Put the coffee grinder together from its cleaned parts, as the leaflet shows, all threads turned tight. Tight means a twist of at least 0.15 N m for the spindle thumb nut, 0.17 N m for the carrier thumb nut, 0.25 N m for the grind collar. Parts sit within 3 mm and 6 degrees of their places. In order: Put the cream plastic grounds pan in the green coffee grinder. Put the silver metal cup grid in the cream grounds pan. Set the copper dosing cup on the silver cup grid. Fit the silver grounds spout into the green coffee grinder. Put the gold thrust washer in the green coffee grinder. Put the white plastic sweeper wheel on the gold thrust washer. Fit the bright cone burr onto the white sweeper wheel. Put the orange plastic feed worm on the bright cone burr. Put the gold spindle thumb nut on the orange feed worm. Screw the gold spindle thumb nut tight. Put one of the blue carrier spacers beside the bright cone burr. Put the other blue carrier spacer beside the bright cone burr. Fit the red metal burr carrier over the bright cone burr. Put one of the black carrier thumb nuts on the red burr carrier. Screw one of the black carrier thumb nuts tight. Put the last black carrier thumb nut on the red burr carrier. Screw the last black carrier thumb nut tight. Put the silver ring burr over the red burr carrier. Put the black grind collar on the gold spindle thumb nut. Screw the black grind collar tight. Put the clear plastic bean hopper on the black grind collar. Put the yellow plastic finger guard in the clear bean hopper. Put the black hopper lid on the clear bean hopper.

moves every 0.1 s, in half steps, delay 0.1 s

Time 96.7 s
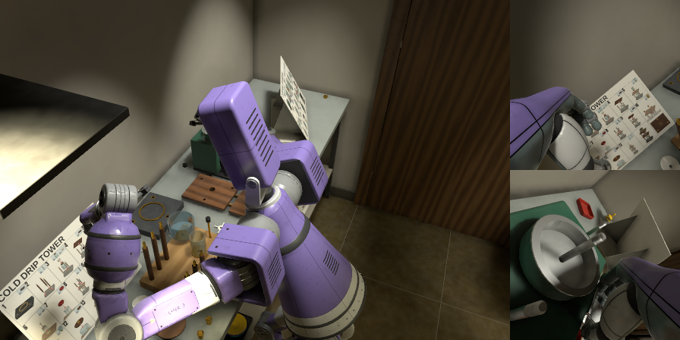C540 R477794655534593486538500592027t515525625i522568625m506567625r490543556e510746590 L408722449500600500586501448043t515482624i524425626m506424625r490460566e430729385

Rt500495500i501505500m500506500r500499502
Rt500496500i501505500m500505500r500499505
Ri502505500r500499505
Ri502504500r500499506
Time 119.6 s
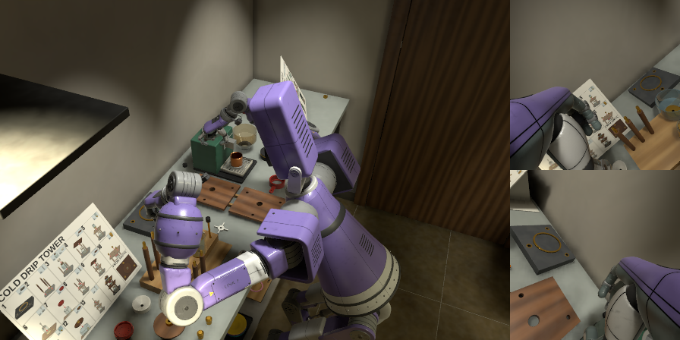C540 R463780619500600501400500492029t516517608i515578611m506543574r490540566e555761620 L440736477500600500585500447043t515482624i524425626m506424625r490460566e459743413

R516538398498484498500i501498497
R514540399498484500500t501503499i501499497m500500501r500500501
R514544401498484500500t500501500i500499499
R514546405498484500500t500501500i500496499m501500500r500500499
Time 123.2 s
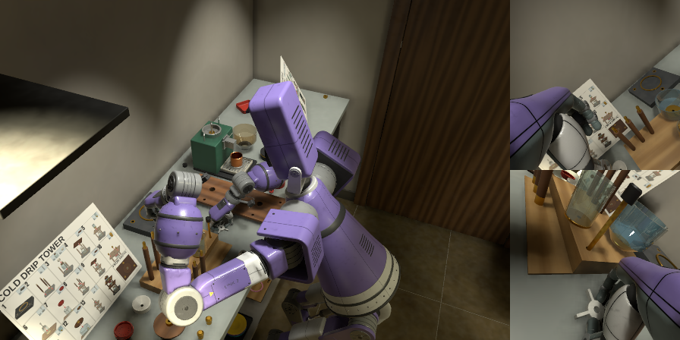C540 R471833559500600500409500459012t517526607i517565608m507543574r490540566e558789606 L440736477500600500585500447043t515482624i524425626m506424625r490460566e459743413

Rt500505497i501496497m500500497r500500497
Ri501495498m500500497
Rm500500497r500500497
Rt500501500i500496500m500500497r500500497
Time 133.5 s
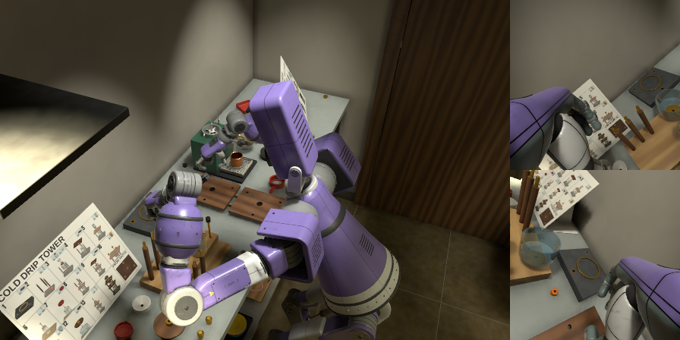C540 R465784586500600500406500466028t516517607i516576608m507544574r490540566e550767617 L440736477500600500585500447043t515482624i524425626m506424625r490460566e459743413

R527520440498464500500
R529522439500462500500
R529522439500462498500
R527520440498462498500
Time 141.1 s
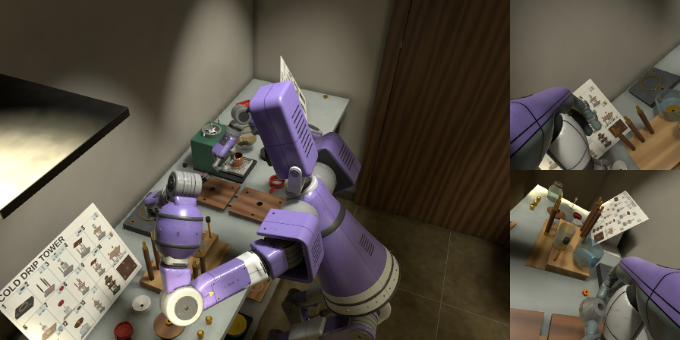C540 R473782600500600499422499437019t517523607i517569608m506545563r489543556e558763620 L440736477500600500585500447043t515482624i524425626m506424625r490460566e459743413

R474478594502536500500
R474480594502536500500e486480505
R474480594502536500500
R474480596502536500500
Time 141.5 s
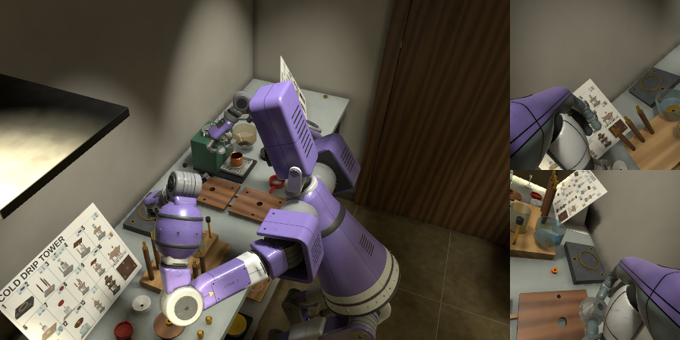C540 R467776623500600499407500463019t517523607i517569608m506545563r489543556e554759620 L440736477500600500585500447043t515482624i524425626m506424625r490460566e459743413

R474482596502536500500
R474482596502536500500
R472482597502536500500
R472482597502536500500
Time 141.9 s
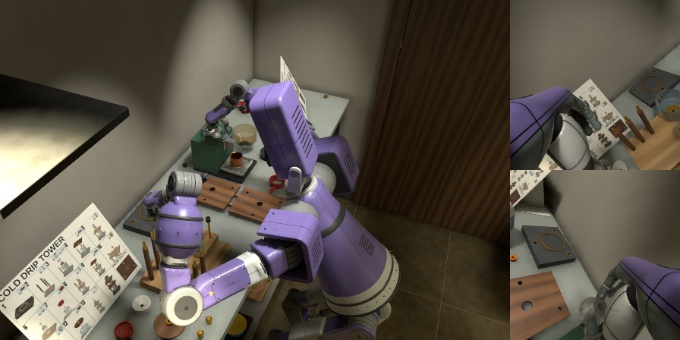C540 R462773642500600499401500487019t517523607i517569608m506545563r489543556e546755620 L440736477500600500585500447043t515482624i524425626m506424625r490460566e459743413

R472482595502536500500
R473486591504534502500
R476496578504530502500t498509496
R484514549502520500500
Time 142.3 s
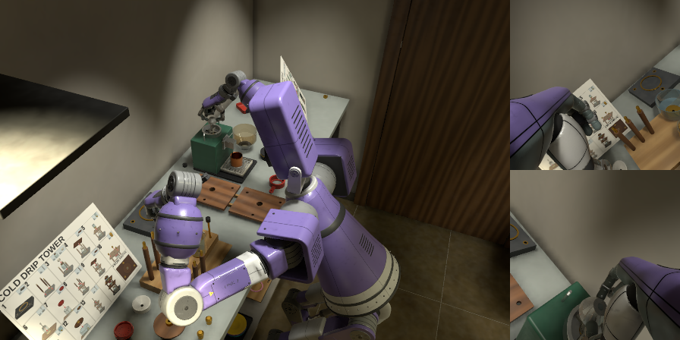C540 R457771661500600499401500512019t517523607i517569608m506545563r489543556e534747617 L440736477500600500585500447043t515482624i524425626m506424625r490460566e459743413

R492528521
R498522504
hold
hold
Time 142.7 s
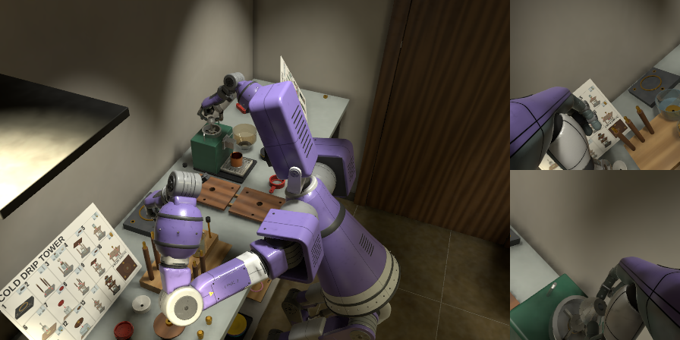C540 R457775664500600499401500515019t516523607i517569608m506545563r489543556e533748617 L440736477500600500585500447043t515482624i524425626m506424625r490460566e459743413

R498498500502500500500
hold
R500500500
R500504502
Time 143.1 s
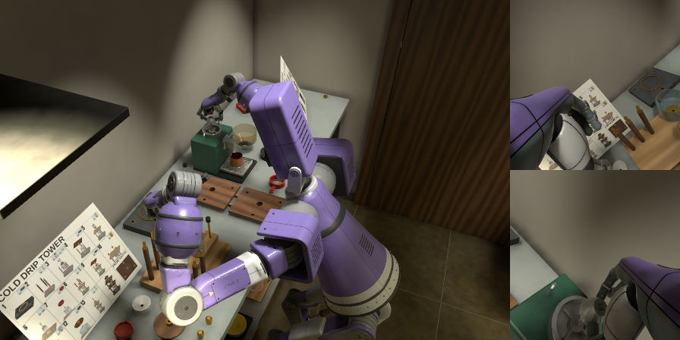C540 R456775664500600500401500515019t516523607i517569608m506545563r489543556e533748617 L440736477500600500585500447043t515482624i524425626m506424625r490460566e459743413

R498508504
R498510502
R498510500
R498508500
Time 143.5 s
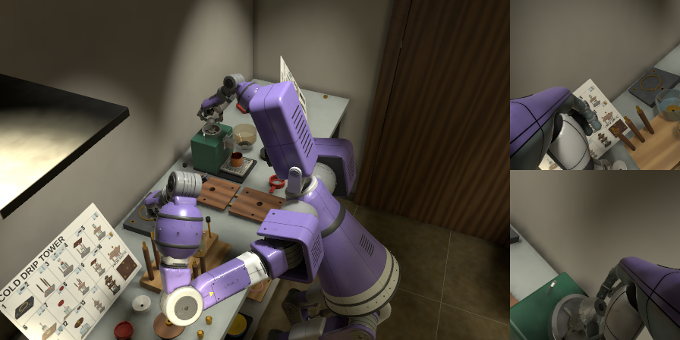C540 R456777665500600500401500515019t516523607i517569608m506545563r489543556e533749617 L440736477500600500585500447043t515482624i524425626m506424625r490460566e459743413

hold
hold
hold
R498516502
R498530502
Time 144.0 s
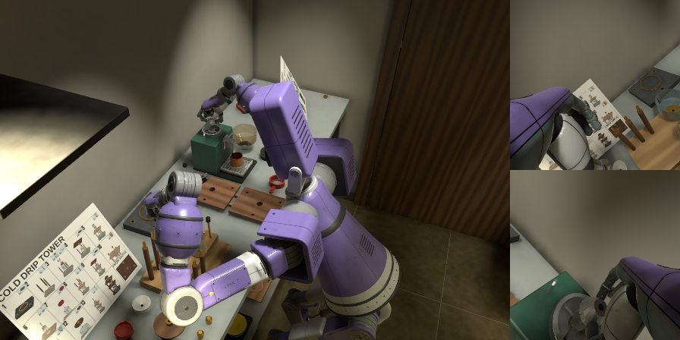C540 R456777665500600500401500515019t516523607i517569608m506545563r489543556e533750617 L440736477500600500585500447043t515482624i524425626m506424625r490460566e459743413

R500538500
R500550500
R498552502t502509498i502489497
R498520500t501507498i501492497
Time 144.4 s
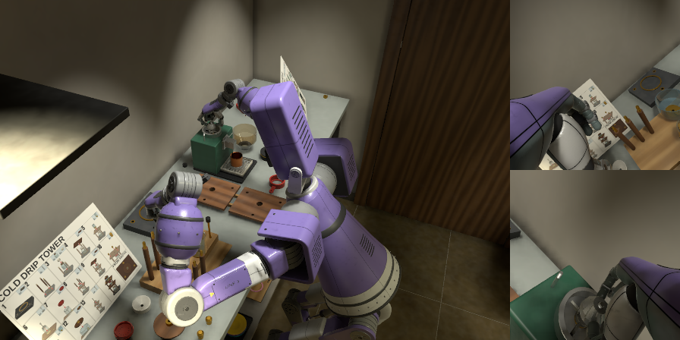C540 R456786665501600500401501515019t516523607i517569607m506545563r489543556e534754617 L440736477500600500585500447043t515482624i524425626m506424625r490460566e459743413

R500508500t500503498i500498499
Rt499500499i500501500
Rt499499499i500502500
Rt499498500i500503500
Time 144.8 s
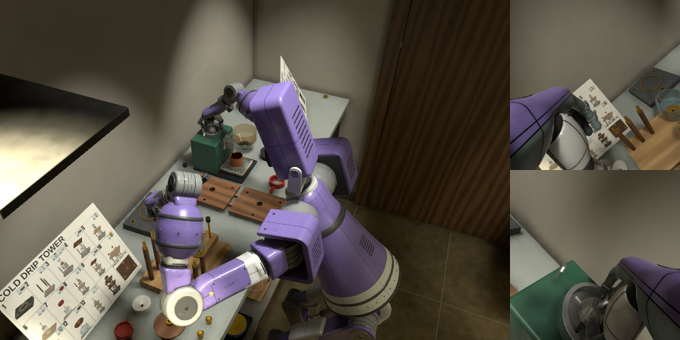C540 R456787665500600500401500515019t516522607i517569607m506545563r489543556e534754616 L440736477500600500585500447043t515482624i524425626m506424625r490460566e459743413

Rt499497500i499504500
Rt499497500
Rt499497500i499503500
R500500500
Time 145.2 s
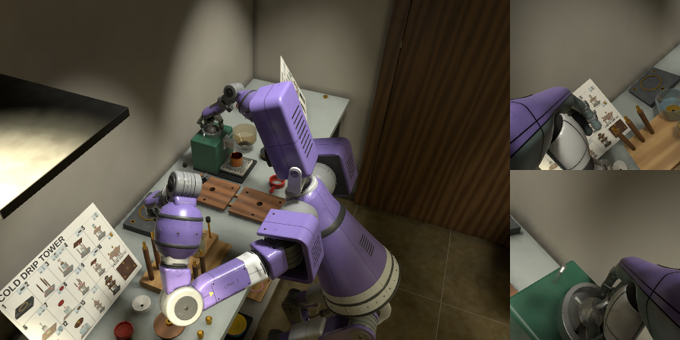C540 R456787665500600500401500515024t515520606i517572607m506545563r489543556e534754616 L440736477500600500585500447043t515482624i524425626m506424625r490460566e459743413

R500480500
R500456500
R500438500t501501500m500499504r500499504
R500434500m500499507r501498506
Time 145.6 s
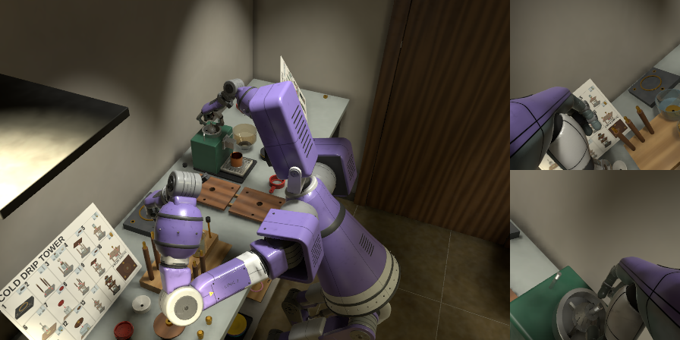C540 R456778665500600500401500515025t515519606i516574607m506544563r489542556e533750617 L440736477500600500585500447043t515482624i524425626m506424625r490460566e459743413

R500444500m500499509r501498508
R500456500
R500474500t501500500m500500504r500500504
Rm500500502
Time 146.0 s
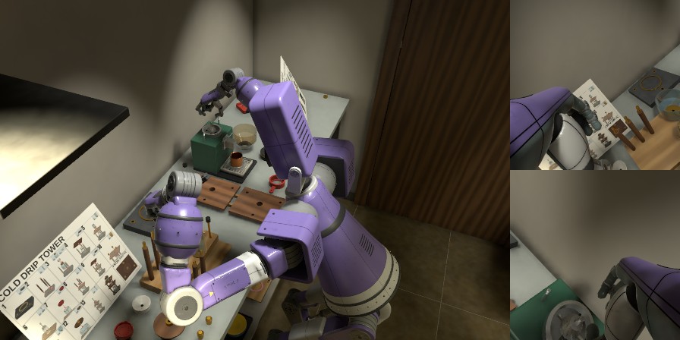C540 R456769665500600500401500515024t516520606i516574607m506543572r490540564e530744616 L440736477500600500585500447043t515482624i524425626m506424625r490460566e459743413

Rm500500502r500500502
hold
Ri500500501
Rt500499504i500503506m500500504
Rt502491513i501513515m499502521
Rt501480517i504524516m499522542
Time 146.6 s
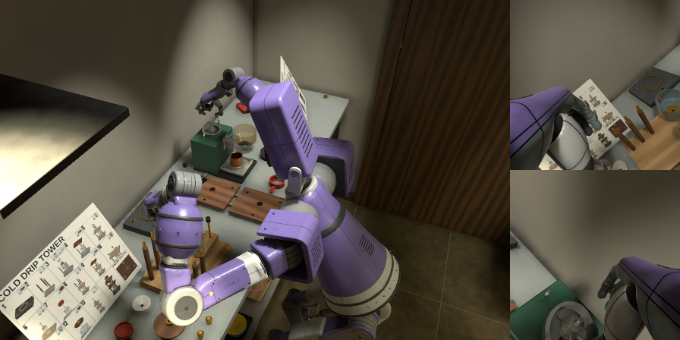C540 R456769665500600500401500515025t517519608i516576611m506543576r490540566e530744616 L440736477500600500585500447043t515482624i524425626m506424625r490460566e459743413

Rt497472512i506526510m500555545
Rt500478505i505515503m501554530
Rt499487500i504504501m501542510
Rt499495499i502502499m501519500
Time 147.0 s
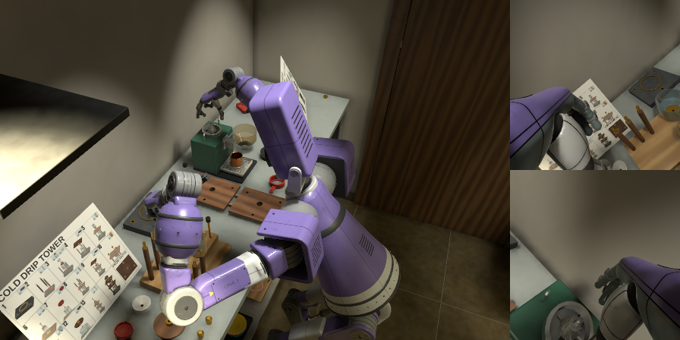C540 R456769665500600500401500515093t516491624i522603625m506594626r490540566e530744616 L440736477500600500585500447043t515482624i524425626m506424625r490460566e459743413

hold
R500502496t499503501i501498500m500498499
R496510474500496500500t500509501i501494500m500490500e521518506
R492518451500492500500t500514501i501492499m500488500e533532509
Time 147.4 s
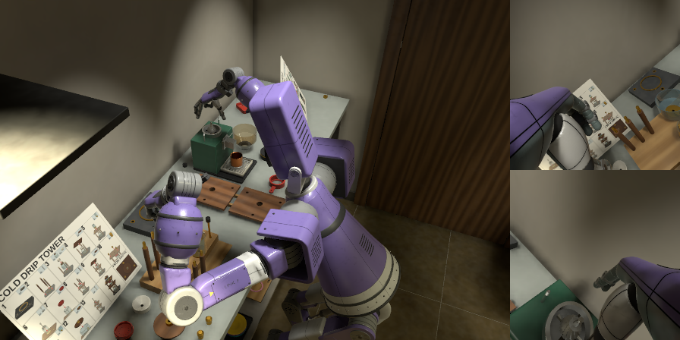C540 R456769664500600500401500515096t515489624i523599626m506603625r490540566e532746617 L440736477500600500585500447043t515482624i524425626m506424625r490460566e459743413

R488528425500488500500t500513500m500488500
R486534407498484500500t500511500i500492499m500488500
R486536401498484500500t500512500i500489500m500488500
R483538397498484500500t500514500i500487500m500488500
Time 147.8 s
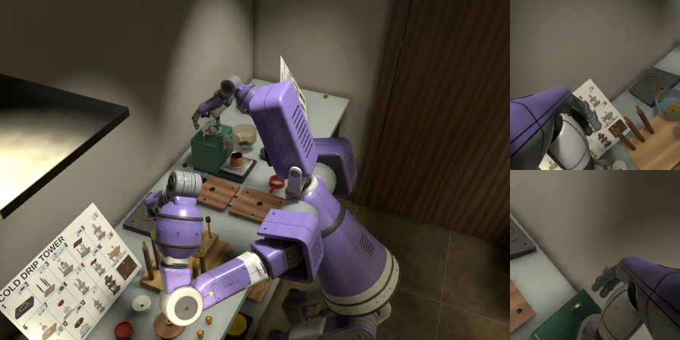C540 R453775647500600500400500505068t515505624i524590625m506588625r490540566e539755618 L440736477500600500585500447043t515482624i524425626m506424625r490460566e459743413

R483538397498484500500t500512500i500488500m500488500
R484536399498484500500t500510500i500488500m500489500
R483538397498482500500t500501500i500498500m500499500
R484538399498482500500t500507499i499496500m500496499r500500498
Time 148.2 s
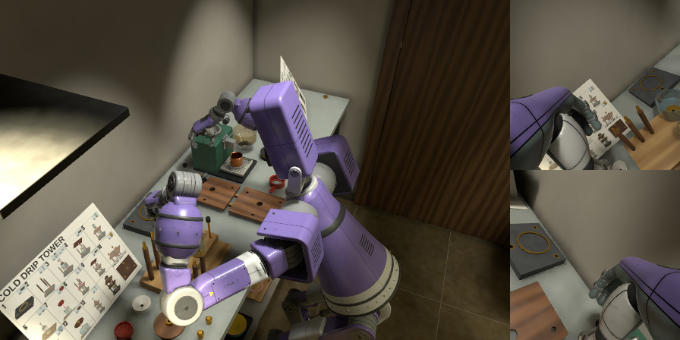C540 R449783624500600500400500493039t515519625i524574625m506573625r490540566e541763617 L440736477500600500585500447043t515482624i524425626m506424625r490460566e459743413

R483538397500484500500t500501500i500498500m500498500r500499500e491524489
R484536399500484500500t500503500i500497500r500499500e487522487
R483536397498482500500t501509498i500494499m500494499r500500499e481524484
R484538399498484500500t500502500i500499500m500499500r500501500
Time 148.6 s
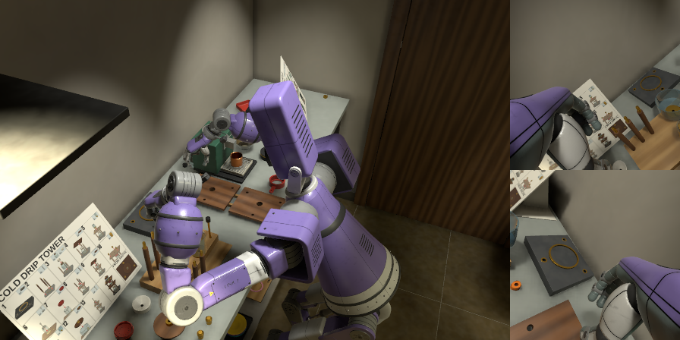C540 R445792599500600500402500479032t515523624i524571625m506571625r490540565e538768613 L440736477500600500585500447043t515482624i524425626m506424625r490460566e459743413

R484538399500484500500t500499500m500501500
R484538399500484500500
R484544403498484500500r500500501
R485554415498486500500
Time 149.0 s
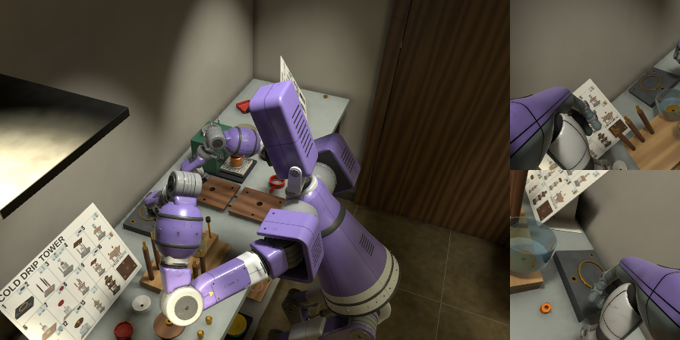C540 R442801578500600500405500468033t515523624i524571625m506571625r490541566e532775608 L440736477500600500585500447043t515482624i524425626m506424625r490460566e459743413

R491574443500490500500
R496582474
R499574490
R500554498
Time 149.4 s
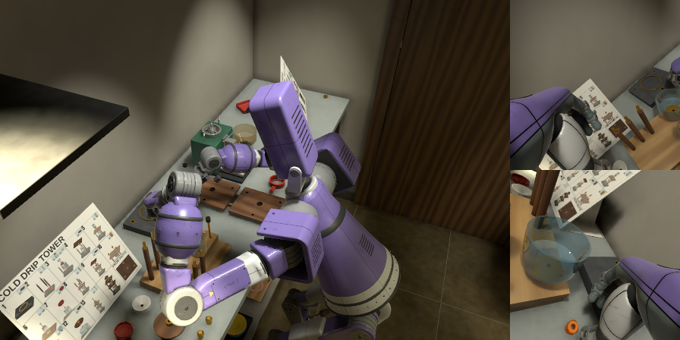C540 R440816569500600500407500463034t515522624i524571625m506571625r490541566e531782603 L440736477500600500585500447043t515482624i524425626m506424625r490460566e459743413

R500528502
hold
hold
hold
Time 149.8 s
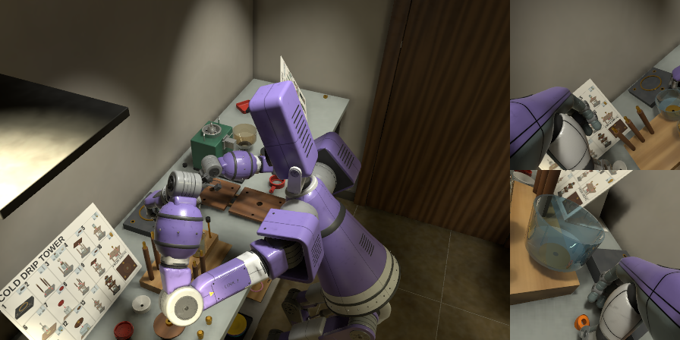C540 R440821569500600500407500463034t515522624i524571625m506571625r490541566e532784602 L440736477500600500585500447043t515482624i524425626m506424625r490460566e459743413

R500516502
R500532504t500502500i500497500m500498500
R500536502t500504500i500495500m500496500
R500532500t500504500m500496500
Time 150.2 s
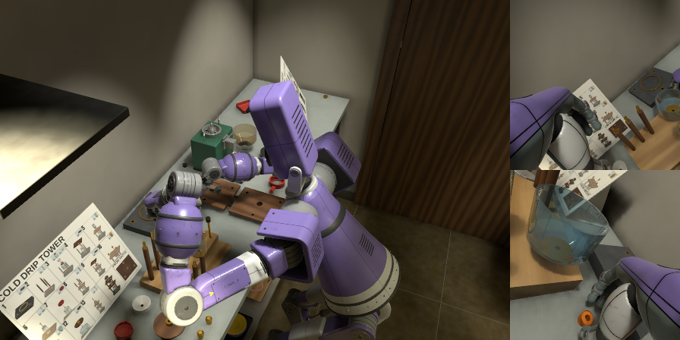C540 R440826570500600500407500463030t515524624i524569625m506570625r490541566e533786601 L440736477500600500585500447043t515482624i524425626m506424625r490460566e459743413

R500518500t500504500i500495500m500496500
R500506500t500503500i500495500m500495500
R500500500t500503500i500495500
Rt500503500i500495500m500495500
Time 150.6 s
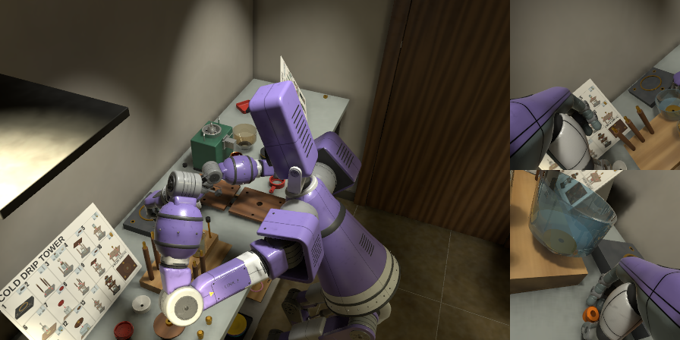C540 R440829570500600500407500464019t515528624i524562625m506564625r490541566e533786601 L440736477500600500585500447043t515482624i524425626m506424625r490460566e459743413

Rt500504500i500495500m500495500
Ri500495500m500495500
Rt500499500i500494500m500498500
Rt500505499i499498499m500499499
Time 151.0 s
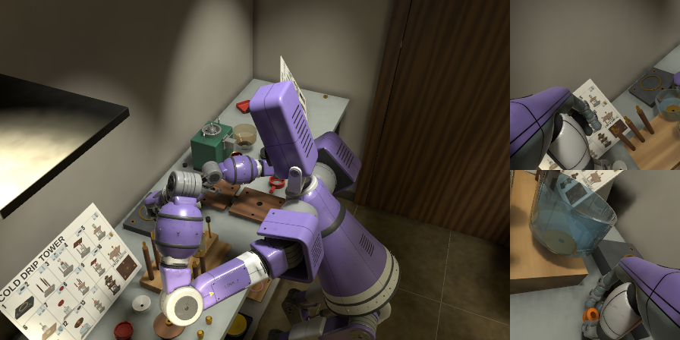C540 R440828570500600500407500464016t515529625i524558626m506560626r490541566e533786601 L440736477500600500585500447043t515482624i524425626m506424625r490460566e459743413

Rt501511497i499497498m500497498r500500497
Rt501517495i499496497m500495497
R500498500t501510497i499496498m500496498r500500497
R500482500r500500497
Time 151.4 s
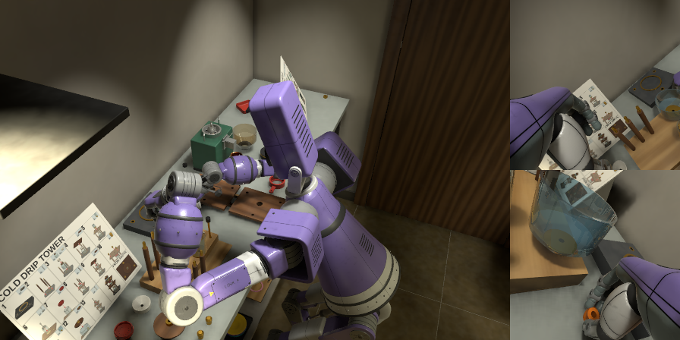C540 R440829570500600500407500464013t515531624i524559625m506561625r490541563e533786601 L440736477500600500585500447043t515482624i524425626m506424625r490460566e459743413

R500460500r500500497
R500436500
R500418502t501509498r500500497e486464519
R501406512m500495498
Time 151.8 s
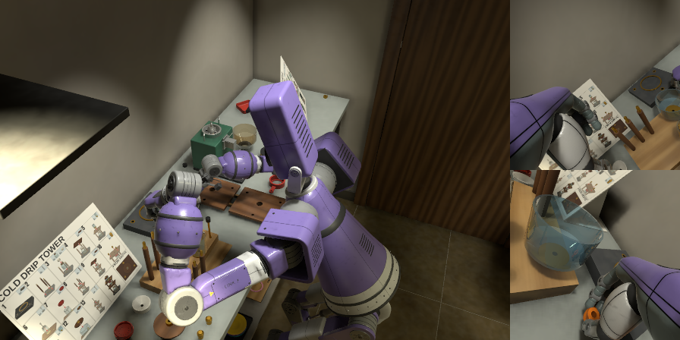C540 R440815570500600500407500464014t515531624i524559625m506561625r490541560e531781604 L440736477500600500585500447043t515482624i524425626m506424625r490460566e459743413

R504406524500504498500t501510497i499494498r500501497
R508412548500508500500t501511497m499494498
R509426565500512500500t501512496r500501498
R512434577500514498500t501513496r500501499
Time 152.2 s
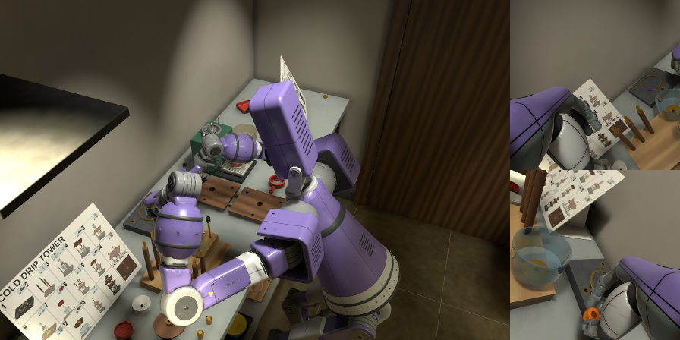C540 R442795582500600500405500470013t516531624i524559625m506561625r490542557e532773609 L440736477500600500585500447043t515482624i524425626m506424625r490460566e459743413

R513438581500514498500
R513440581500514500500t501512497i499493498r499501499
R513438583500516500500
R513440583500516500500
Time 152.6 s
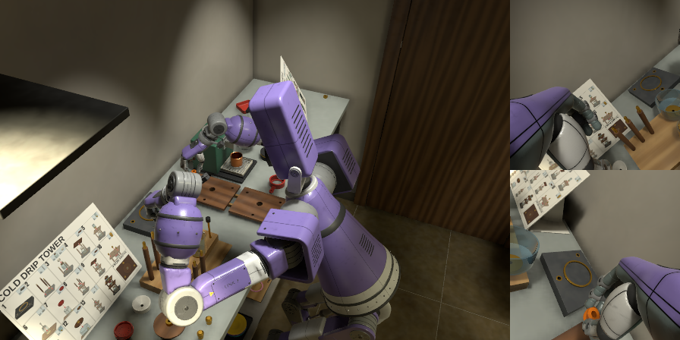C540 R445783598500600500402500480013t516531624i524558625m506561625r489543556e535765614 L440736477500600500585500447043t515482624i524425626m506424625r490460566e459743413

R513444585500514500500
R516448591500516500500
R516456591500516500500
R516466595502516500500
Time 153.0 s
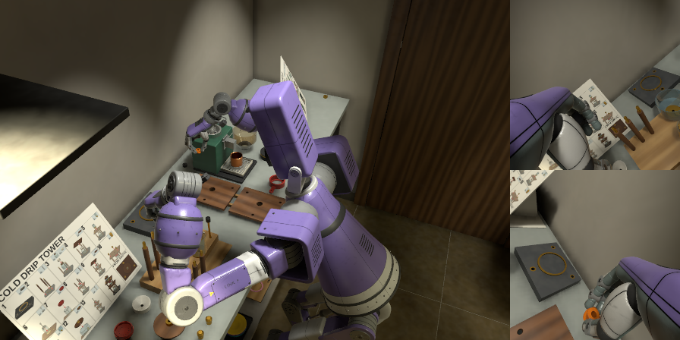C540 R448772617500600499400500492013t515531624i524558625m506561625r489543556e537758616 L440736477500600500585500447043t515482624i524425626m506424625r490460566e459743413

R516474597502514500500
R517482603502516500500
R516490601500516500500
R516492601500516500500
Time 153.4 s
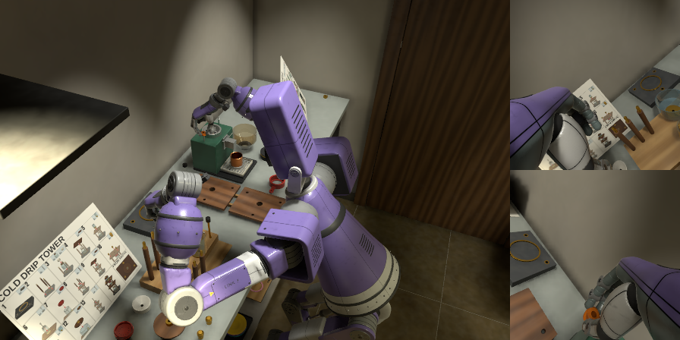C540 R452767639500600499400500503013t515531624i524558625m506561625r489543556e537753618 L440736477500600500585500447043t515482624i524425626m506424625r490460566e459743413

R515494603502514500500
R514496595502514500500
R513502583502514500500
R509516555
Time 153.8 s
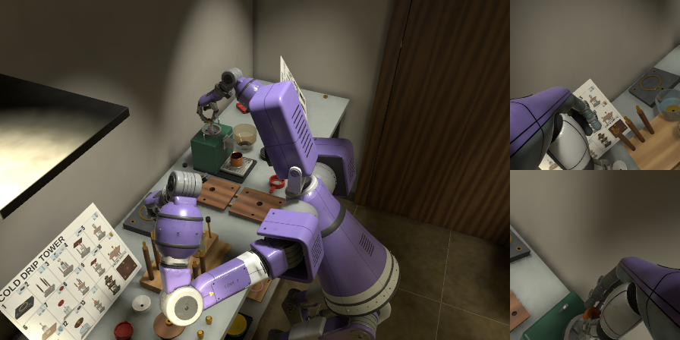C540 R455767660500600499401500514013t515531624i524558625m506561625r489543556e532746617 L440736477500600500585500447043t515482624i524425626m506424625r490460566e459743413

R502526526502504500500
R499520510
R500508502
R500502500502500500500
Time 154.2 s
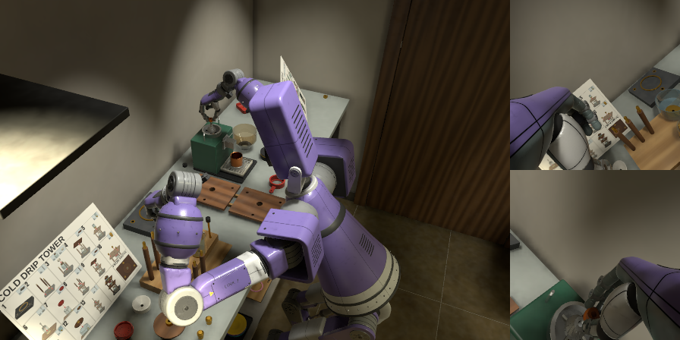C540 R456771663500600499401500515013t515531624i524558625m506561625r489543556e532746617 L440736477500600500585500447043t515482624i524425626m506424625r490460566e459743413

hold
hold
R500504500
R500510500
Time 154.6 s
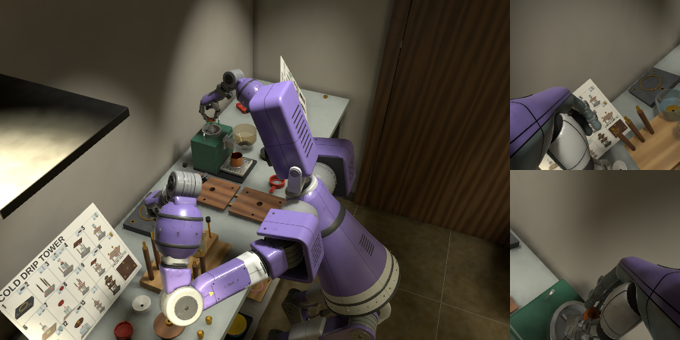C540 R456771663500600500401500515013t515531624i524558625m506561625r489543556e532747617 L440736477500600500585500447043t515482624i524425626m506424625r490460566e459743413

R500512500
R500512500
hold
hold
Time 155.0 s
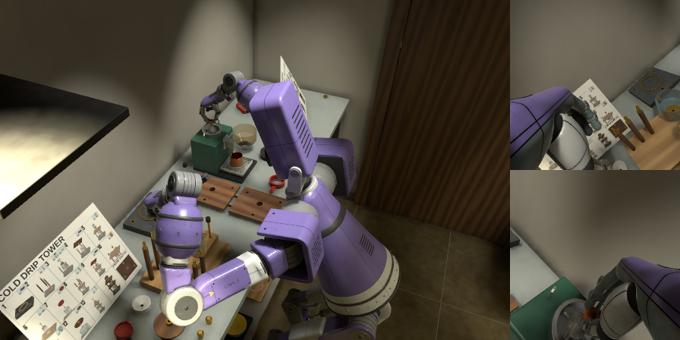C540 R456773663500600500401500515013t515531624i524558625m506560625r489543556e533748617 L440736477500600500585500447043t515482624i524425626m506424625r490460566e459743413

hold
R500512500
R500522500e510508503
R498522500
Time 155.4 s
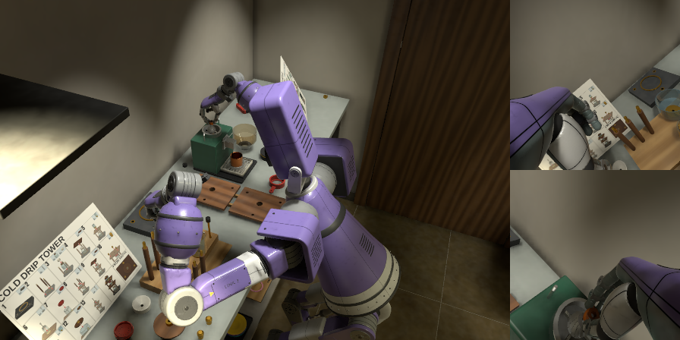C540 R456776663500600500401500515013t515531624i524558625m506560625r489543556e533749617 L440736477500600500585500447043t515482624i524425626m506424625r490460566e459743413

R500514500t500510497i499496498m500495498
R500508500t500503499i500499499m500499499
Rt500499500i500501500m500501500
Rt500499500i500501500m500502500
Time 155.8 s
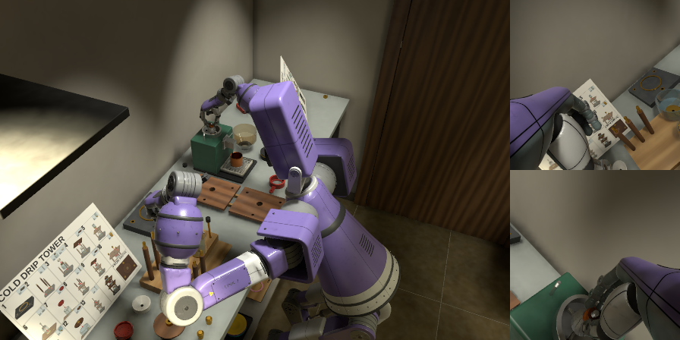C540 R456777663500600500401500515015t515530624i524559625m506561625r489543556e534750617 L440736477500600500585500447043t515482624i524425626m506424625r490460566e459743413

Rt500499500i500502500m500502500
Rt500498500i500503500m500503500
Rt500496500i500506500m500505500r500499502
Rt500496500i500507500r500499505
